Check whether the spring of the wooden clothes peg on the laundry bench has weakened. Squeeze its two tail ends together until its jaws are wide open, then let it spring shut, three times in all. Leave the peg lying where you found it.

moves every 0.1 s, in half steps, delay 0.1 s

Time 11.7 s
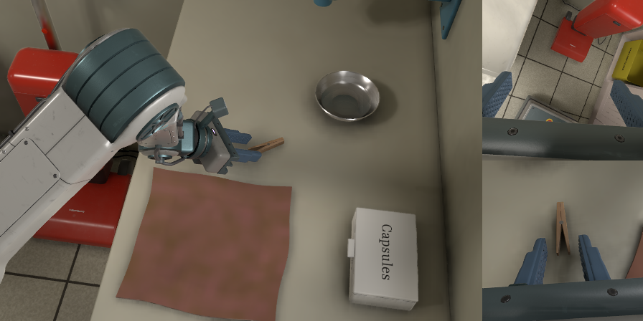C555 R508728413572561533542500409043e471616350 L277697440520590538595472515110e191633369

R471422469500490500505
R462416460500490500500
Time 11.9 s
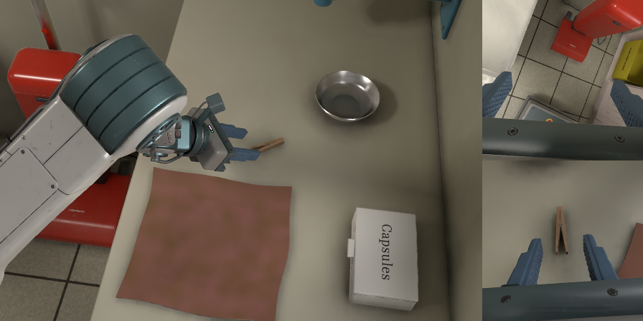C555 R506722411571561535544500410050e472613345 L277697440520590538595472515110e191634369

R459420458500490500500
R461434462500490500500
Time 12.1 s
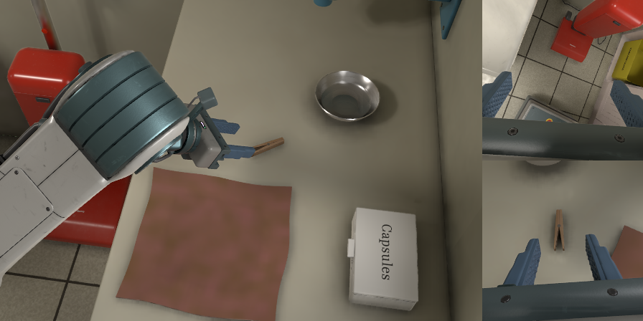C555 R502715408570561537547500412049e474609336 L277697439520590538595472515110e191634369

R468452469
R480472480500496500500
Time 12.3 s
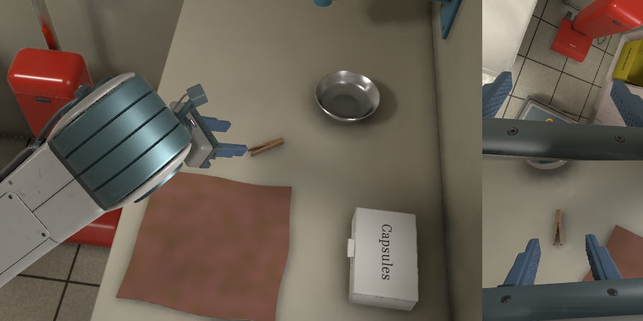C555 R498708404568561540550500413049e475607324 L277697439520590538595472515110e191633369

hold
hold
